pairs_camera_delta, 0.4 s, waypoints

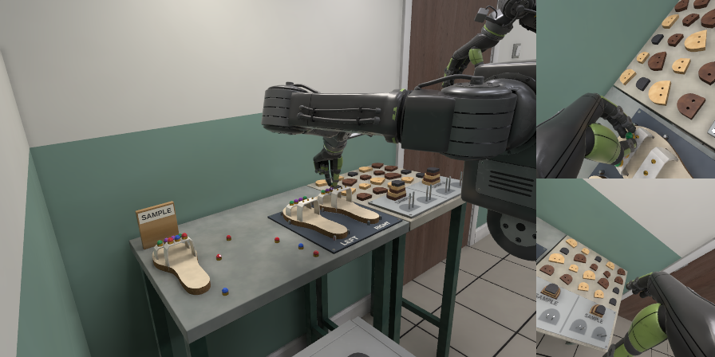R 574 -278 979, 7 95 30, -44 -24 86, 96, tips 15 -12 123, 21 106 124, 4 106 125, -13 107 122, -28 104 102. L 209 13 1070, 10 95 30, 18 28 -94, 6, tips 16 -37 124, 24 -58 126, 7 -58 125, -10 -41 60, -21 -40 55. Camera 424, -7 -95 -30

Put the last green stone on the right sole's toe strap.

R: position x=+0 y=+0 z=+0 | L: position x=+7 y=+10 z=+4 rotation rx=-0.1 ry=+0.1 rz=+0.0 grip=-6 thumb thumb_x=+1 thumb_y=-5 thumb_z=-1 index index_x=-1 index_y=+4 index_z=-1 middle middle_x=+0 middle_y=+2 middle_z=-1 ring ring_x=+0 ring_y=+0 ring_z=+0 little little_x=+1 little_y=+0 little_z=+1
